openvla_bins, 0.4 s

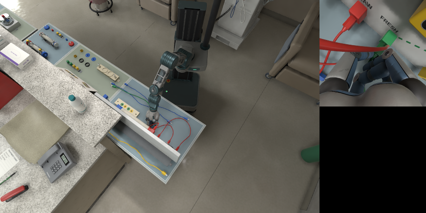R -66 157 1475, -11 82 56, -77 -43 48, 3, tips 0 -9 157, -17 0 125, 0 13 158, 23 0 95. Base. Camera 2247, -3 -41 -91

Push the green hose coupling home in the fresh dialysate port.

127 128 128 128 128 128 44 128 107 130 128 128 128 128 144 130 128 128 128 128 128 128
